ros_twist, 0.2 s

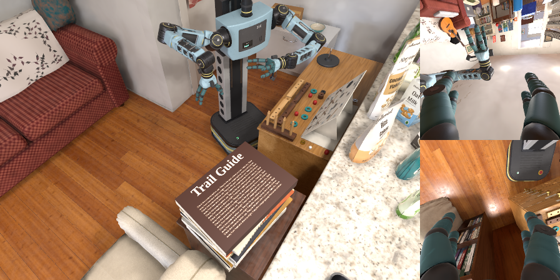R 322 -427 991, 0 0 -100, 0 100 0, 112, tips 19 -66 131, 19 66 131, -19 66 131, -19 -66 131. L 381 -174 1087, -10 -98 16, 98 -7 20, 112, tips 19 66 131, 19 -66 131, -19 -66 131, -19 66 131. Base. Camera 1314 -928 1972, -58 27 -77, 51 86 -8

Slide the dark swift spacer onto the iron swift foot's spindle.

right_twist: {linear: {x: 0.000, y: 0.000, z: 0.000}, angular: {x: 0.00, y: 0.00, z: 0.00}}
right_gripper: {position: 0.112}
right_thumb: {thumb_x: 0.000, thumb_y: 0.000, thumb_z: 0.000}
right_index: {index_x: 0.000, index_y: 0.000, index_z: 0.000}
right_middle: {middle_x: 0.000, middle_y: 0.000, middle_z: 0.000}
right_ring: {ring_x: 0.000, ring_y: 0.000, ring_z: 0.000}
left_twist: {linear: {x: 0.316, y: 0.193, z: -0.244}, angular: {x: -0.13, y: 2.23, z: 1.51}}
left_gripper: {position: 0.112}
left_thumb: {thumb_x: 0.000, thumb_y: 0.000, thumb_z: 0.000}
left_index: {index_x: 0.000, index_y: 0.000, index_z: 0.000}
left_middle: {middle_x: 0.000, middle_y: 0.000, middle_z: 0.000}
left_ring: {ring_x: 0.000, ring_y: 0.000, ring_z: 0.000}
cmd_vel: {linear: {x: 0.000, y: 0.000}, angular: {z: 0.00}}
